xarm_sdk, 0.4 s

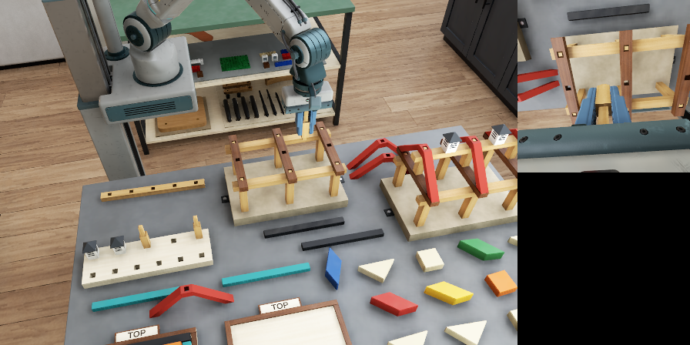R 421 -494 1095, -1 0 -100, -100 1 1, 17. Base. Camera 169 -1289 1816, 11 68 -73, 98 -20 -4
arm.set_servo_cartesian([420.8, -493.9, 1094.8, 179.5, -0.2, -90.8])
arm.set_gripper_position(133)
base.move(0.0, 0.0, 0.0)

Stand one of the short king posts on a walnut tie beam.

arm.set_servo_cartesian([495.3, -473.6, 1083.6, 179.8, -0.3, -90.8])
arm.set_gripper_position(3)
